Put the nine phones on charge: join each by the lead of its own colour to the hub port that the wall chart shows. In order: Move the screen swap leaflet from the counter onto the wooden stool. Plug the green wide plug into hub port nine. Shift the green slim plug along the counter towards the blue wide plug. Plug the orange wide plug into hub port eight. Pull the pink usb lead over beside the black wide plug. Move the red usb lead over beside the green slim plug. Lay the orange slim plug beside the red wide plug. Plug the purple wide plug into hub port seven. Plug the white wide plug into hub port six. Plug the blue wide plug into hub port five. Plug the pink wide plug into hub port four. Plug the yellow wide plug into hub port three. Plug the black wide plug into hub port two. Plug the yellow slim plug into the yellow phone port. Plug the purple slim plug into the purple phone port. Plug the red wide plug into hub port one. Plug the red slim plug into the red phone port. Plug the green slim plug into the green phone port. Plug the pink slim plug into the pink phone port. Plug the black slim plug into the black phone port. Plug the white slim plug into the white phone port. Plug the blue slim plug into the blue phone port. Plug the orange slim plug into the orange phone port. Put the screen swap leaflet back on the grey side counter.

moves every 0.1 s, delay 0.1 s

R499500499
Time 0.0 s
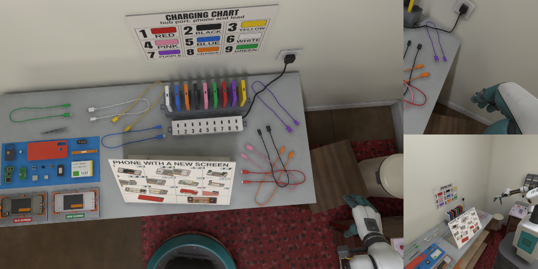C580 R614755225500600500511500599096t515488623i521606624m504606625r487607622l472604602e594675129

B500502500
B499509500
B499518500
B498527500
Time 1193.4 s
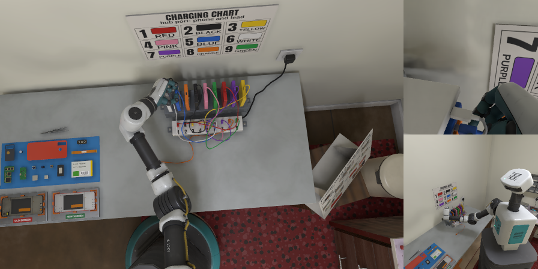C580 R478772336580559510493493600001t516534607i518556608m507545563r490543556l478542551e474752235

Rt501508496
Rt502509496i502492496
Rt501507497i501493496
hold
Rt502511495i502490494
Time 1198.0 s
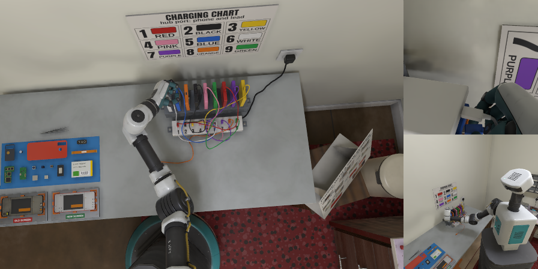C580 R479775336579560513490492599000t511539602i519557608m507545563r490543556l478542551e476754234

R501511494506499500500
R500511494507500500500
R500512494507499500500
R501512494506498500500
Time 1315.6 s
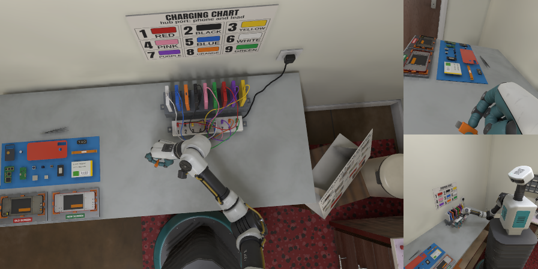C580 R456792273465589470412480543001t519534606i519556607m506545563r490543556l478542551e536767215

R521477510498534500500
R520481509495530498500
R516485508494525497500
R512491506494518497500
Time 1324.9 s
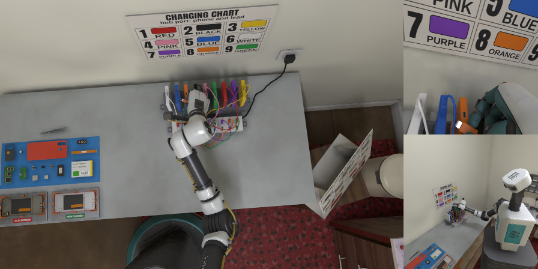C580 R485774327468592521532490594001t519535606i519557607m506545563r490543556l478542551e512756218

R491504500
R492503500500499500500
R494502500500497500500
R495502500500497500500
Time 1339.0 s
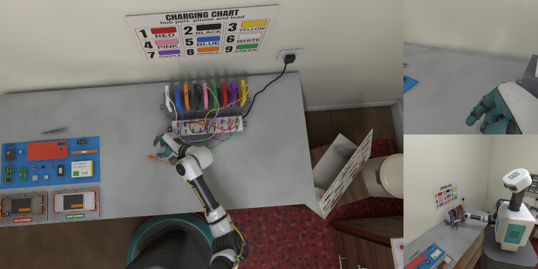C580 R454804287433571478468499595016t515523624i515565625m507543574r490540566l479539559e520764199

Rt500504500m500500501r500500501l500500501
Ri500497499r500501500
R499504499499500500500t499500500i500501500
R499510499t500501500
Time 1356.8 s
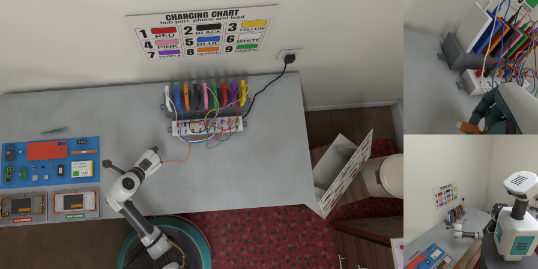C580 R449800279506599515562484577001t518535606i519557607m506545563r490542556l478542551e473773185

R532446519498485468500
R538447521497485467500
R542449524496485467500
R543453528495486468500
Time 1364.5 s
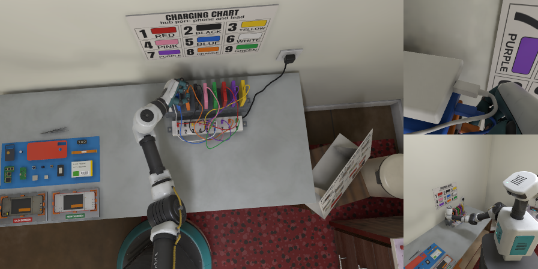C580 R489772336582556513491490599000t516535606i519557607m506545563r490543556l478542551e472747229

R503501499500500507500
R502501499
hold
hold
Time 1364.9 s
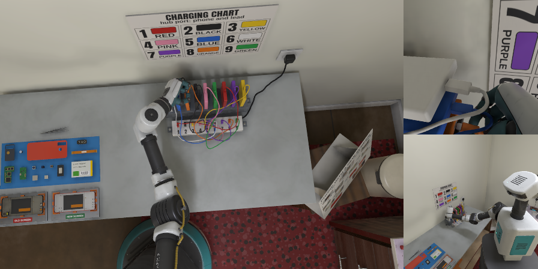C580 R489773336577562513492489599000t516535606i519557607m506545563r490543556l478542551e475748229

hold
hold
R502501500
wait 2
R503501499
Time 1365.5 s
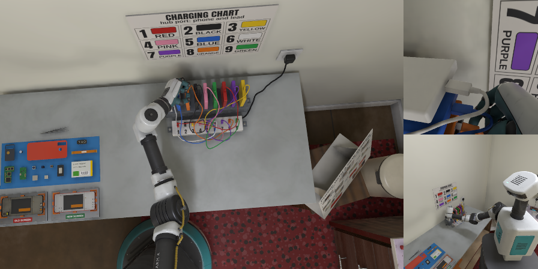C580 R489773336577562513492489599000t516535606i519557607m506545563r490543556l478542551e475747229

hold
hold
hold
R501502501
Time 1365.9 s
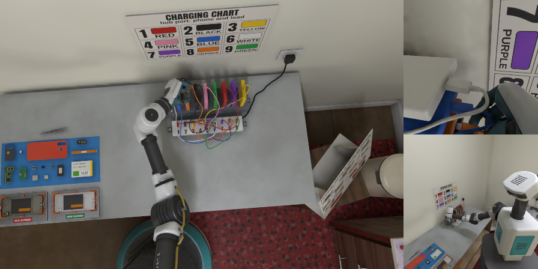C580 R489773336577562513492489599000t516535606i519557607m506545563r490543556l478542551e475748229

R500502501
R500502500
R501503499
hold
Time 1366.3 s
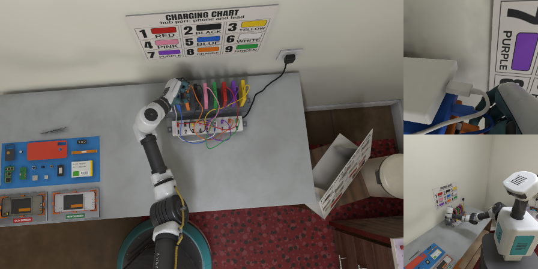C580 R489773336577562513492489599000t516535606i519557607m506545563r490543556l478542551e475747229

R502503500
hold
hold
hold
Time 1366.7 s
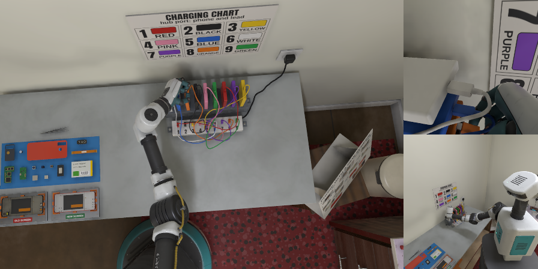C580 R489773336577562513492489599000t516535606i519557607m506545563r490543556l478542551e474747229

hold
hold
R502503499499498500500t503516491i503485491
Rt504517490i504484490
R503503499500501500500t504517490
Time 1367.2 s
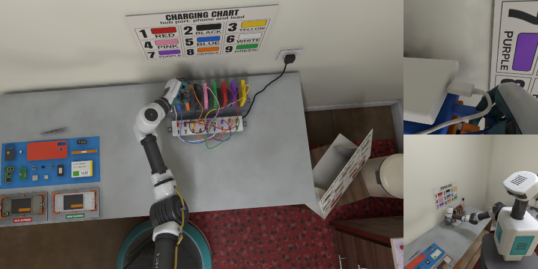C580 R489773336577562513491490599000t516536605i519557607m506545563r490543556l478542551e475748229

R502503499500504500500i504483490
R501503499500502500500
R501504499500498500500
hold
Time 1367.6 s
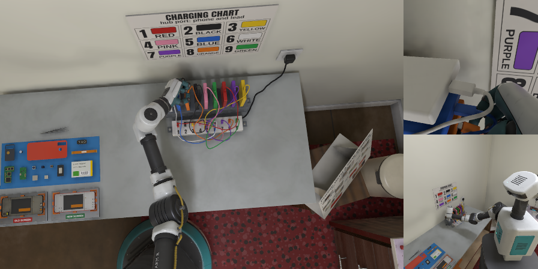C580 R489773336578562511493490599000t517536605i519557607m506545563r490543556l478542551e474747230

R503504499500500500500
R502503500
hold
hold
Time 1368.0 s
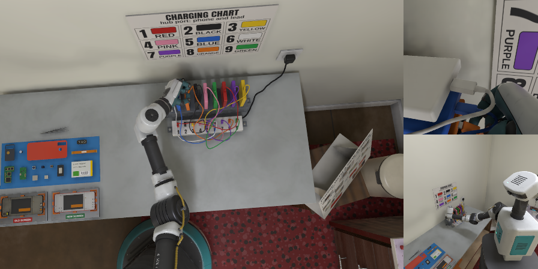C580 R489774336577562513492489599000t517536605i519557607m506545563r490543556l478542551e475747229

hold
R501503499500498498500
R500504498501496496500
R500504498502500495500
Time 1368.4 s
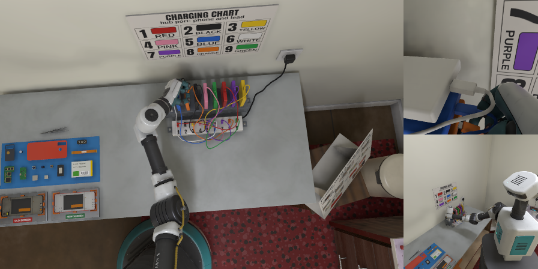C580 R489774336578561514491490599000t517536605i519557607m506545563r490543556l478542551e475748229

R500504498502504495500t503516492i504483489
R500505499502501494500
R499505499502496494500
Rt504517491
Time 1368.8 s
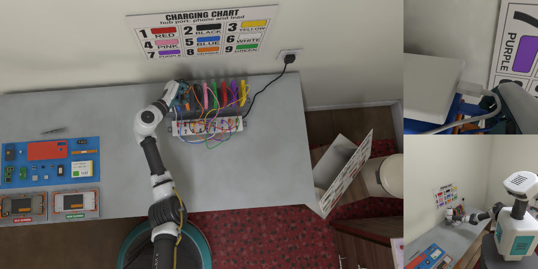C580 R488773336583553516490487599000t516536605i519557607m506545563r490543556l478542551e474749228

R502505499500499499500
R502505499
hold
R501505499
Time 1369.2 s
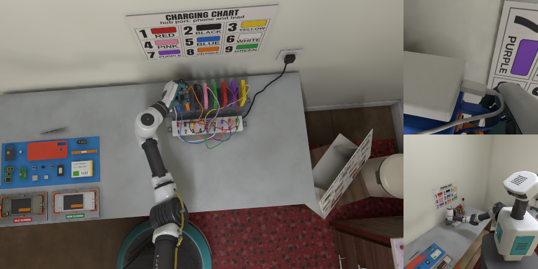C580 R488773336584552518488486598000t517536605i519557607m506545563r490543556l478542551e474749227

hold
Rt503519489i504481487
R501506499499499500500t504521488i505479486
Rt504521487i505479485
R502507499499501500500
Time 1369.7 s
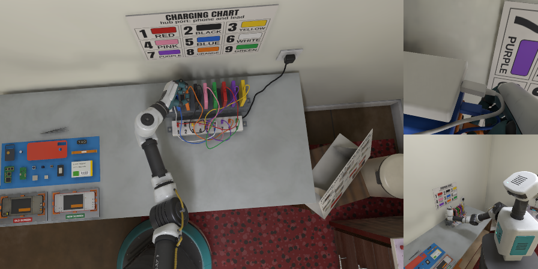C580 R488774336583552518487487598000t516537604i518557607m506545563r490543556l478542551e474750227

R502508499500504500500
R501508498500502499500
R501509498499498499500
hold
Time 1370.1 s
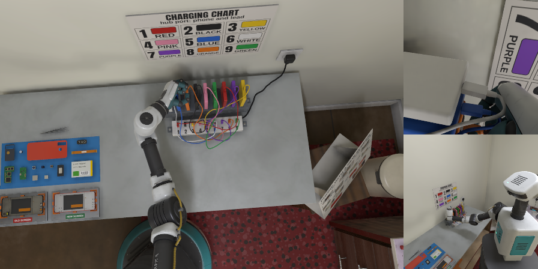C580 R488774336584552516490486598000t515537604i518557607m506545563r490543556l478542551e473749228

R503508498499500500500
hold
hold
R502508498500499500500
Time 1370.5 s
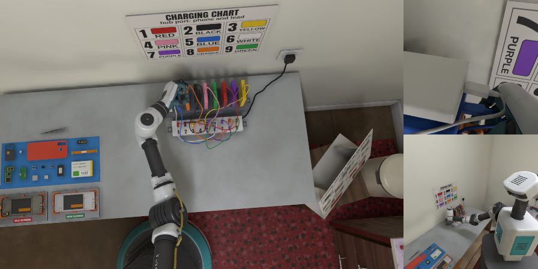C580 R488774336584552517488487598000t515538604i518557607m506545562r490543556l478542551e473749227

R502509498500498500500
R503510498500501500500
R503510498500504500500
R502511497500502500500
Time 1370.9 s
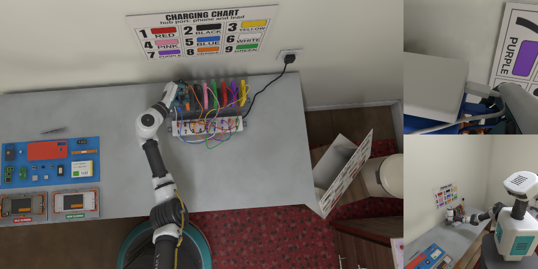C580 R488774336584552518487486598000t514538603i518557607m506545562r490543556l478542551e474750227

R502511497500498499500
R503511497
R503511497499500499500
hold
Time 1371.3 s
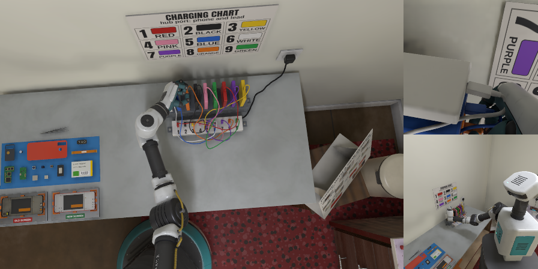C580 R488775336583552519487484598000t514538603i518558607m506545562r490543556l478542551e474750227

hold
hold
R503511497500500500500
R503511497501499500500
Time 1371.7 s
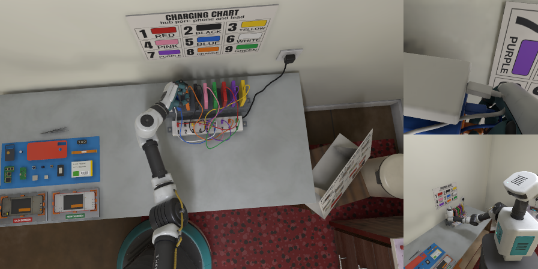C580 R488775336584552519488484598000t514538603i518557607m506545562r490543556l478542551e474750227

R503511497501501499500
R503512497501502499500
R503512497501501500500
R503512497501499500500
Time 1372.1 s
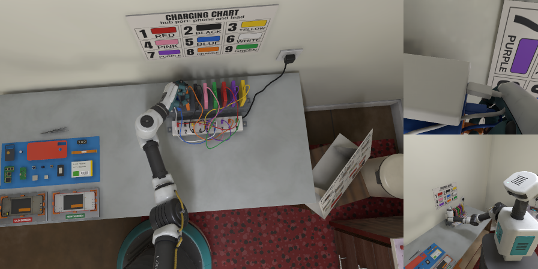C580 R488775336584551519489481598000t514538603i518558607m506545562r490543556l478542551e474750227

hold
hold
hold
R503509498
R502506499
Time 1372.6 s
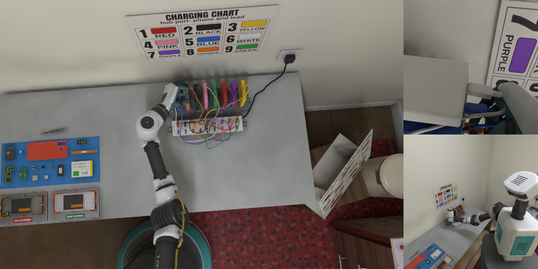C580 R488775336583551521488479597000t514538603i518558607m506545562r490543556l478542551e475751226

R501503500
R501501500
R501500500
R501500500500500499500
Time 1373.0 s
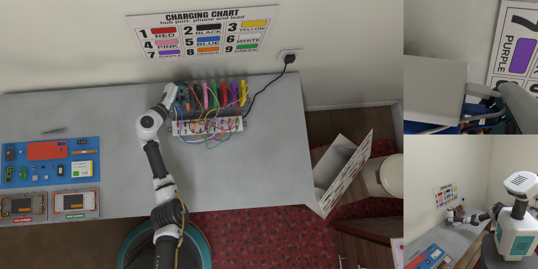C580 R488774336583552521488480597000t515538604i518557608m506545563r490543556l478542551e475751226

hold
R501500500
hold
hold
hold
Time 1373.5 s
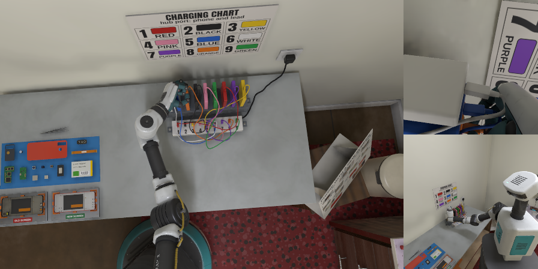C580 R488774336584551520488480597000t515538604i518557608m506545563r490543556l478542551e474751226

hold
R501500499
hold
R501500499
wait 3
R501502500
hold
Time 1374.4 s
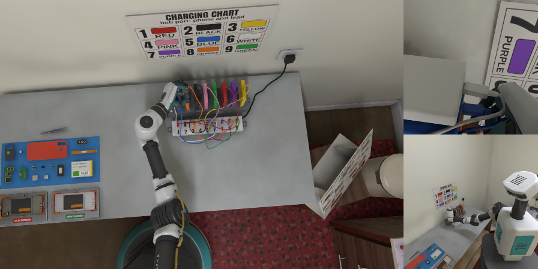C580 R488774336584551521488480597000t515538604i518557608m506545563r490543556l478542551e475751226

R501503499
hold
R501503500
hold
hold
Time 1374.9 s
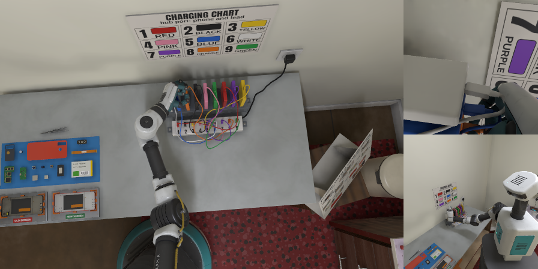C580 R488774336584551521488480597000t515538604i518557608m506545563r490543556l478542551e474751226

hold
R502502500t505518490i504480487m500500501r500500501
R502501500t504509497i502490494m500499505r500500503l500499501
R499500499t503497502i500502499m500498508r500498507l500499505
R496499498t502493503i499507499m500500506r500498508l501498505
R494496498t502492503i499507500m500500505
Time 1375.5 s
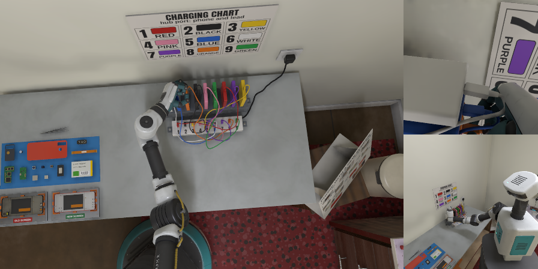C580 R487774336583551521488480597000t516536605i518558608m506543567r490542559l478541553e474751226

R493494497t501493502i499506500m500500504r500499503l500500502
R493491497t501498499i500501500m500500505r500500502l500500502
R494489497t500501499m500501505
R494486496t500502499m500501504r500500501l500500502
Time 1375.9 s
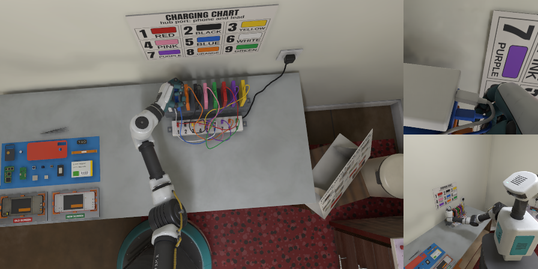C580 R484771335584551521488480597011t518528608i517565608m506543573r490540565l478540557e473751226

R494484495i500499500m499500500l501500501
R496481494501501501500m500500498l501500501
R498478492502502503500
R499475489504503506500m500500499l500499501
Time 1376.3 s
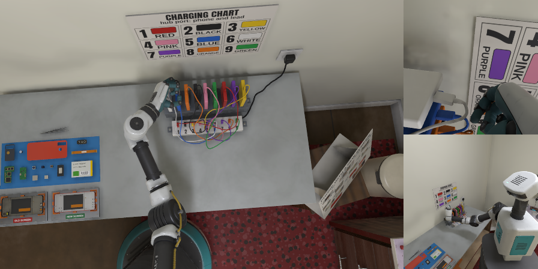C580 R481764333583551521489479597009t518530607i518564608m506544575r490540566l479540559e472751225

R500475485506505510500
R501482478510508516500
R501490471513510520500
R502498465515512523500
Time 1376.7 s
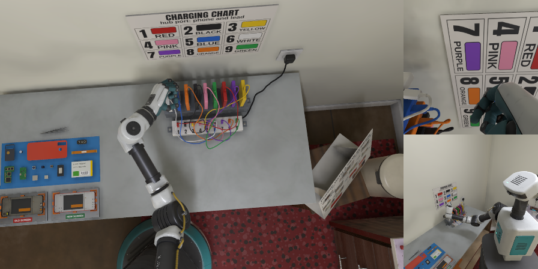C580 R479754327577561520499469595009t518530607i518564608m506544575r490540566l478539560e476753224

R503502460516513525500
R504504457517513526500
R504505458517513525500
R504506463515512523500
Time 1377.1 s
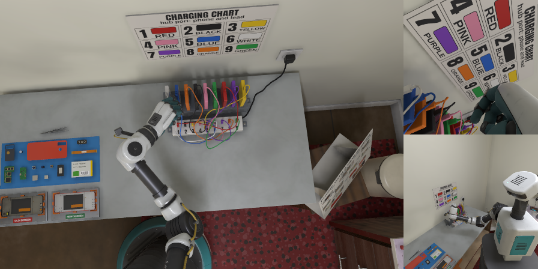C580 R478755308553580528532451581009t518530607i518564608m506544574r490540566l478539560e490760212

R504507469512510520500
R504506477509508515500
R504504484506506510500
R503503492503503505500
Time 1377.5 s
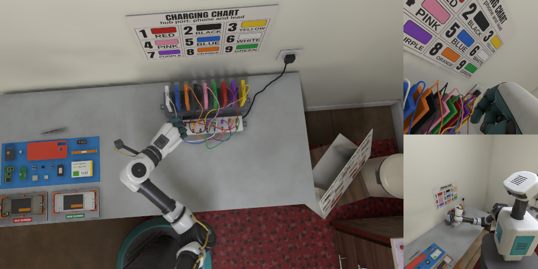C580 R478757298536586536553449568009t518530607i518564608m506544574r490540566l478539560e496761207

hold
R502502500
hold
hold
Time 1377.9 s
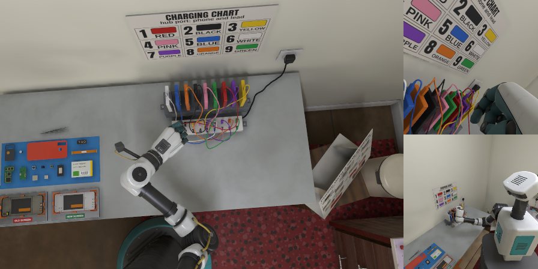C580 R478757296533587537557450565009t518530607i518564608m506544574r490540566l478539560e497761205

hold
R503502500
hold
hold
R503501500
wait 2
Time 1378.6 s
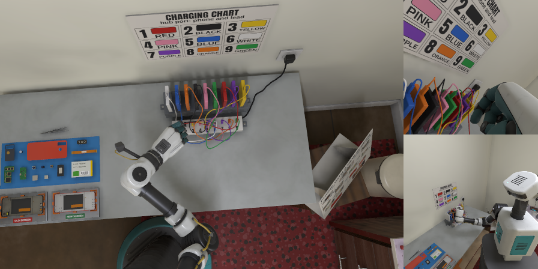C580 R478757296533587537557450565009t518530607i518564608m506544574r490540566l478539560e498761205

Rt500499501i499501502
Rt500493509i499510511m500499510r500499505l501500501
Rt501478517i500525518m498514535r499501525l501498514
Rt500469516i500534514m498537547r498527550l499510538
Rt500467507i504527505m498558537r496557549l493542546
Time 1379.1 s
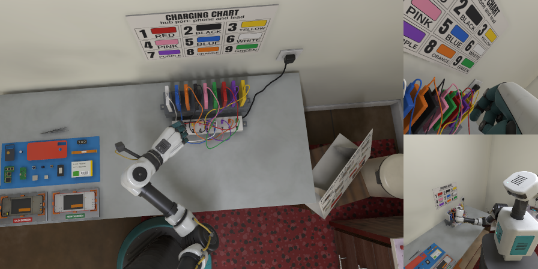C580 R478757296533587537557450565023t518522616i516576620m506544588r490538574l479537563e498761205

Rt498479500m500542517r499558529l492562528
Rt497489498i503507498m500525502r500535507l495551506
Rm500512499r501517498
Rr500510498l501509496
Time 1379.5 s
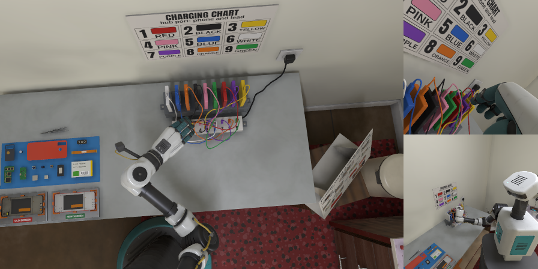C580 R478757296533587537557450565096t517490623i520603625m504598626r488597624l472593607e498761205

Rl500505497
Rt500503501i501497501m500497500r500499499l500499501
R500503498498497499500t500517501i500483501m500487500r500489500l500489505
R497506496495493497500i500484501r500488500
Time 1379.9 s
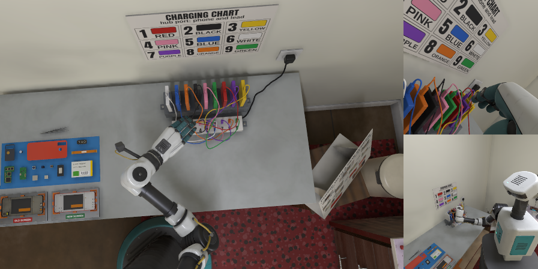C580 R478757296533587537557450565096t515489623i521606624m504605625r488606622l473601604e498761205

R493510493492487494500t500513500i500488500m500488500r500488500l500491503
R489512490489482491500i500495500m500488500r500488500l500496501
R486515487487478489500t500506500i500494500m500495500r500490500l500496500
R484517485485475488500i500495500m500495500r500495500l500497500
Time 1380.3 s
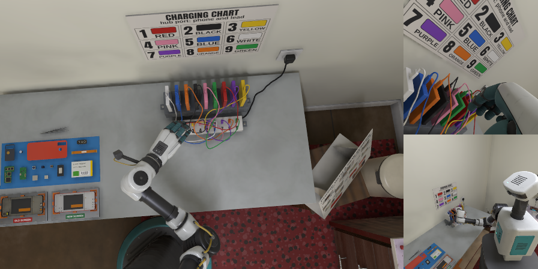C580 R475761293535588533540454579068t515506624i521588625m504589625r488590622l473589609e499763202

R483519484484473488500t500505500i500499500m501500500r500498500
R482519484484472487500t500501500i500499500m500499500
R483519484485472487500t500505500i500497500m500499500
R483519484485473488500t500499500i500499500
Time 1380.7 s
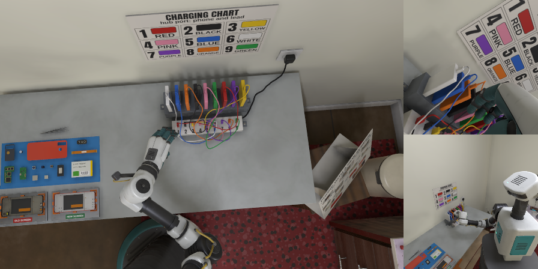C580 R467768286540588527499471596059t515511624i521584625m504585625r488584622l473586609e500765196

R483519483485472488500t500499500i500499500m500498500
R484520483485472487500
R485520482486472488500
R485520483486472488500
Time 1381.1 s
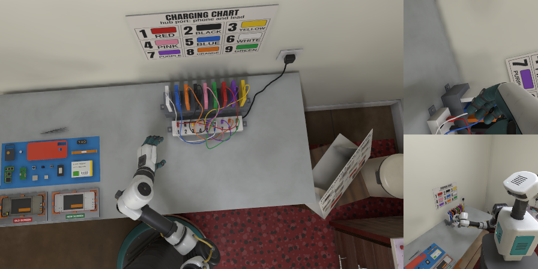C580 R459776279546585525458496590057t515511624i521583625m504584625r488584622l473585609e498767192

R486519484488474489500
R489516487490477491500
R492512490492482494500
R496509493494488496500
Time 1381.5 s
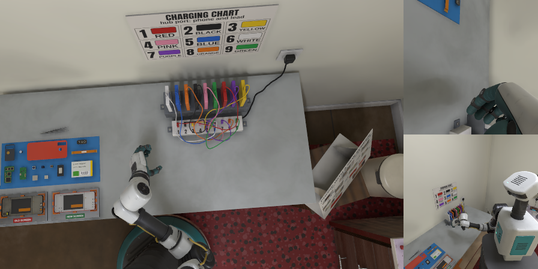C580 R451783272549582529427521564057t515511624i521583625m504583625r488584622l473585609e494769189

R499505496496494498500
hold
R502501500500499500500
hold
